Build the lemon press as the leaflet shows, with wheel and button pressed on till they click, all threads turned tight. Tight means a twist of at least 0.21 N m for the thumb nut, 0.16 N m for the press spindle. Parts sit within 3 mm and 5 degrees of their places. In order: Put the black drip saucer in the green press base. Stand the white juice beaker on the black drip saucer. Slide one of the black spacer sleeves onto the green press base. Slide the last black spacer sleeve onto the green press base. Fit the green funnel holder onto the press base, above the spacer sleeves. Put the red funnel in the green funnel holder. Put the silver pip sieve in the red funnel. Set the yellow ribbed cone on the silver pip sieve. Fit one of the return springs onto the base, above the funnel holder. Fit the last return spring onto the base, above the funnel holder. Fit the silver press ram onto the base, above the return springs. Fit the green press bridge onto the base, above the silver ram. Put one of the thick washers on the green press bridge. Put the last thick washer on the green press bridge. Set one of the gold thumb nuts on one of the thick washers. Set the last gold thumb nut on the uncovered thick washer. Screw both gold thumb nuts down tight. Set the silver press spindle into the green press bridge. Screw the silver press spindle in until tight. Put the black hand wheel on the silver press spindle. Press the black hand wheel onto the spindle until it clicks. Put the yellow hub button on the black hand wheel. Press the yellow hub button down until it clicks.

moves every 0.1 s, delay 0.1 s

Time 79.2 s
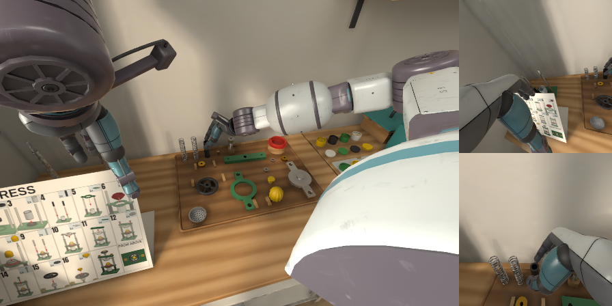C542 R472637423443582499497499600021t521529653i522587655m509554593e604550363 L443566313500600500579500438119t522514652i530370654m506370654e373503226 E448542

Rt500510500i501489500
Rt500508500i500495500
Rt500500499
Rt501506498i502490497m500500497
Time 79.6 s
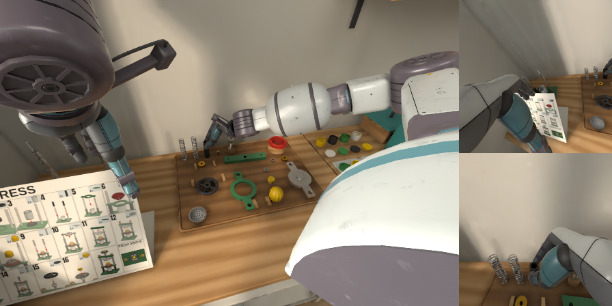C542 R472638423443582499497499600007t521538654i523578656m509554593e604550364 L443566313500600500579500438119t522514652i530370654m506370654e373503226 E448542

Rt502513495i503483494m500499496
Rt502517495i503483494m500499496
Rt502518495i502483495m500500496
Rm500500496
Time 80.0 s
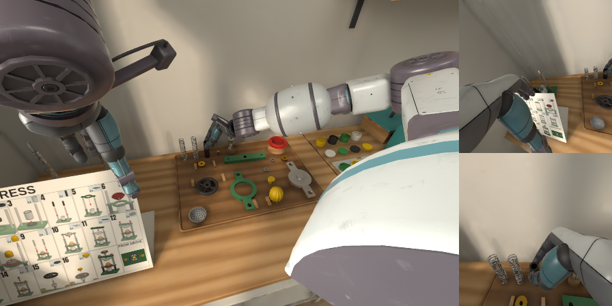C542 R472638423443582499497499600006t521538652i524575654m509553589e604550364 L443566313500600500579500438119t522514652i530370654m506370654e373503226 E448542

Rm500500496
Rt503517495i503483494m500500496
hold
R500499500m500500496
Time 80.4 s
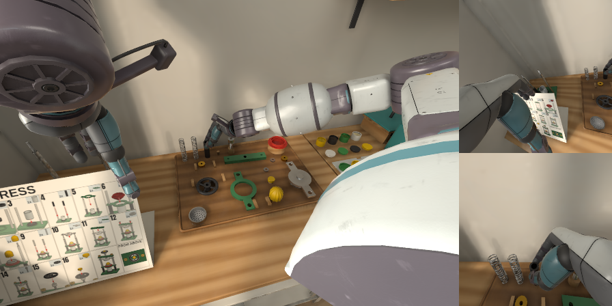C542 R472638423443582499497499600005t520539652i524576655m509554584e604550364 L443566313500600500579500438119t522514652i530370654m506370654e373503226 E448542

R500493500
R500484500
R500475499t504517495m500502498
R500467496
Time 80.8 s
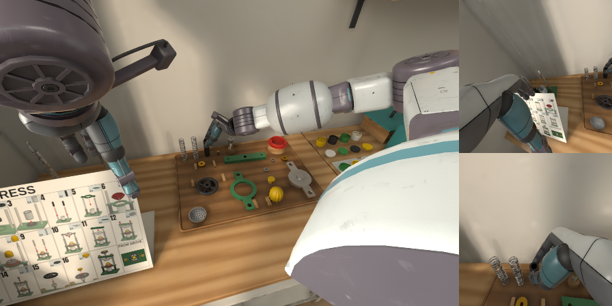C542 R472635423443582499497499600005t520539652i524576655m509554580e605549363 L443566313500600500579500438119t522514652i530370654m506370654e373503226 E448542

R498459488500499500500
R496454479499497500500
R489452471499493499500
R482451468500490500500
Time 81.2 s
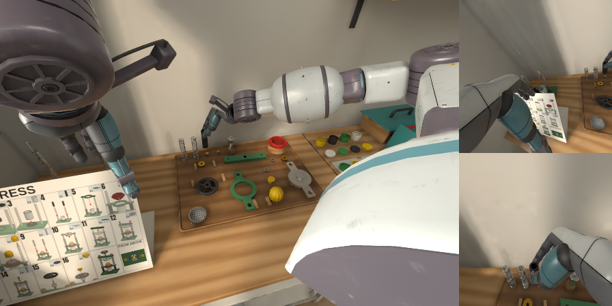C542 R471618418443582498495499600006t521539653i524576655m509556579e609543360 L443566313500600500579500438119t522514652i530370654m506370654e373503226 E448542

R475453469500487500500
R469454471499485500500
R463456474499483500500
R460457477499482500500
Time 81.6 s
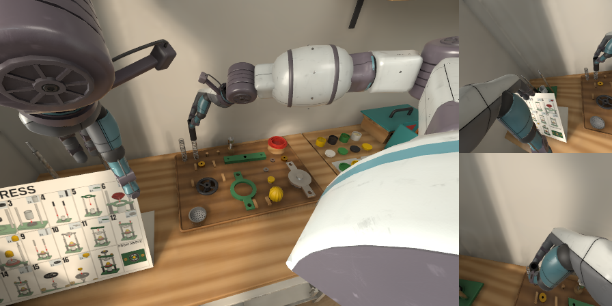C542 R461598404445582488478499598006t521539653i524576655m509556579e609541360 L443566313500600500579500438119t522514652i530370654m506370654e372504226 E448542

R457458478499482500500e471516519
R454460479499482501500e464514521
R452461480499482501500 L500500500
R451464481499482500500
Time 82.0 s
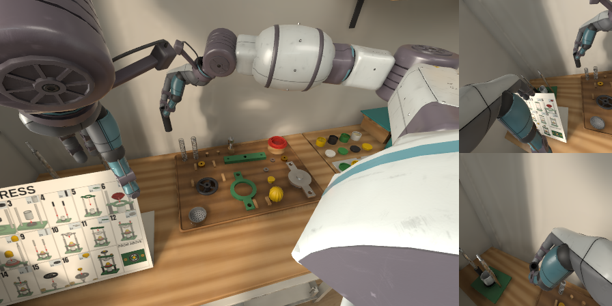C542 R443580394450582473453500588006t521539653i524576655m509556579e597547368 L443566313500600500579500438119t522514652i530370654m506370654e372503226 E448542

R449467481500483500500
R447469481500484500500
R446472480500486501500e437505517
R446477480500488501500
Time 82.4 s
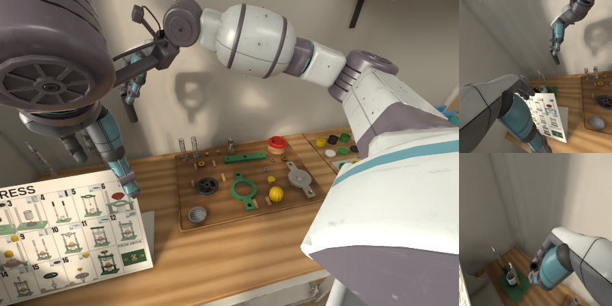C542 R422565384459582460432501573006t521539653i524576655m509556579e572553377 L443566313500600500579500438119t522514652i530370654m506370654e373503226 E448542

R450485481500492501500
R456494483500495500500
R468506487
R479514491500500501500
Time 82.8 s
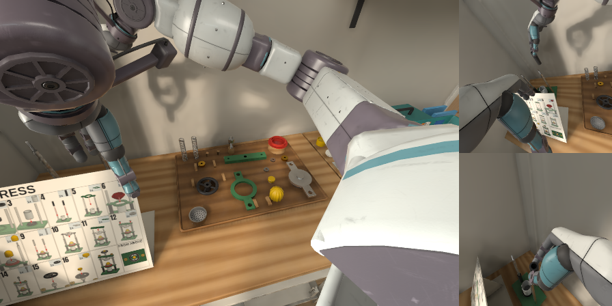C542 R400558376465582455422502563006t521539653i524576655m509556579e548555381 L443565312500600500579500438119t522514652i530370654m506370654e373503226 E448542

R491517496t505517495
R498515499
R501509501
hold
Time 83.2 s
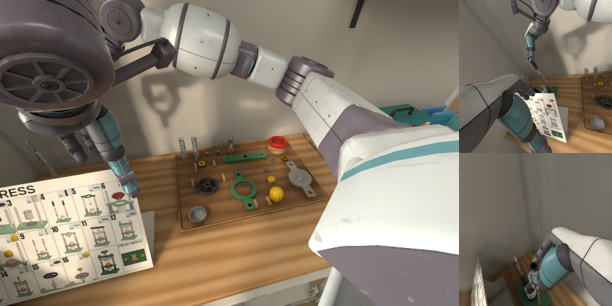C542 R394564373465582455422501563007t522539653i524576655m509556579e543558381 L443565312500600500579500438119t522514652i530370654m506370654e373503226 E448542

R500500500
hold
hold
hold
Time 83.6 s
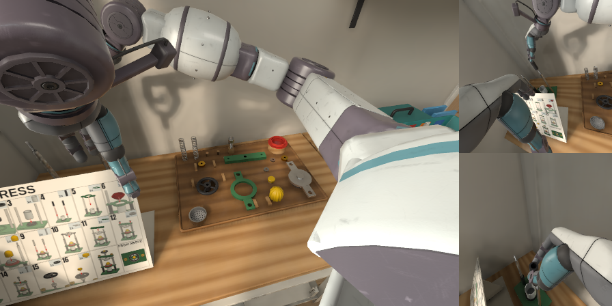C542 R394565373465582455422501563007t523539653i524576655m509556579e544558381 L443565312500600500579500438119t522514652i530370654m506370654e373503226 E448542

R501501500500499500500
R502502501
hold
R500501500
R500506499e502499500
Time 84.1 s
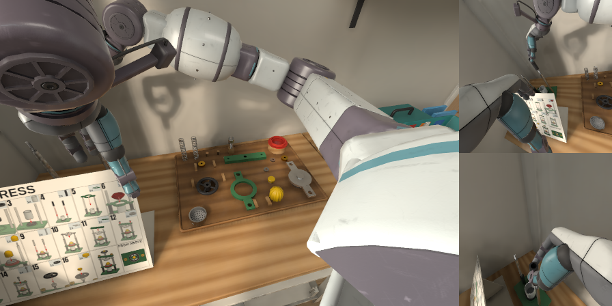C542 R395565374465582455422501562007t523539653i524576655m509556579e544558381 L443565312500600500579500438119t522514652i530370654m506370654e373503226 E448542

R500511500e503499500
R500514500e503504499
R500516500e503506499
R500518500
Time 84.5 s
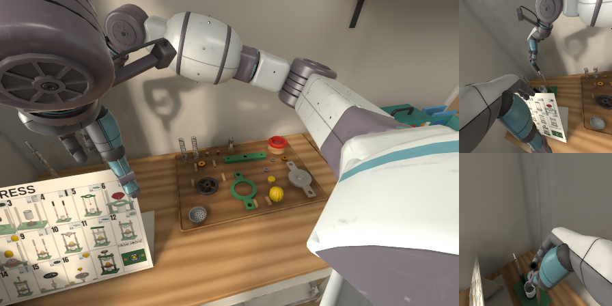C542 R395569374465582455422501562007t523539653i524576655m509556579e545559381 L443565313500600500579500438119t522514652i530370654m506370654e373503226 E448542

R500517500
R500514500
R500512500
R500506500
